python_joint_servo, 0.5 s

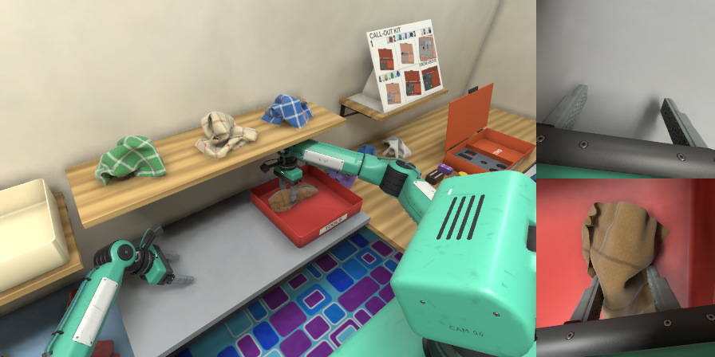R joints 80 34 -74 69 -98 100 123, 710 -273 875, -10 1 -100, 100 1 -10, 51. L joints 68 47 -68 89 109 -69 -56, 645 183 866, 0 -66 -75, -100 -1 1, 90. Torso joints 545. Base. Camera 65 281 1605, 64 -46 -61, -59 -81 -1
right.servo_j([1.390, 0.599, -1.292, 1.207, -1.713, 1.754, 2.147])
right.gripper.move(0.051)
left.servo_j([1.180, 0.826, -1.193, 1.545, 1.896, -1.210, -0.983])
left.gripper.move(0.090)
torso.move(0.545)
base.move(0.000, 0.000, 0.000)

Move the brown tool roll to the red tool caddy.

right.servo_j([1.393, 0.588, -1.294, 1.188, -1.716, 1.753, 2.137])
right.gripper.move(0.054)
